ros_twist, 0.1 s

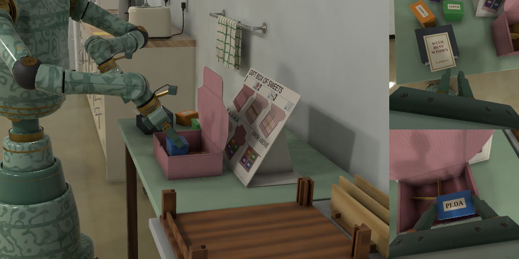R 663 -237 886, 52 29 -80, 48 -88 0, 83. L 381 69 913, 49 8 -87, 20 -98 2, 18. Base. Camera 1128 -1746 1412, -25 92 -30, 96 27 1

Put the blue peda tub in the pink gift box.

right_twist: {linear: {x: -0.016, y: -0.004, z: -0.040}, angular: {x: 0.00, y: 0.00, z: 0.00}}
right_gripper: {position: 0.073}
left_twist: {linear: {x: 0.000, y: 0.000, z: 0.000}, angular: {x: 0.00, y: 0.00, z: 0.00}}
left_gripper: {position: 0.018}
cmd_vel: {linear: {x: 0.000, y: 0.000}, angular: {z: 0.00}}
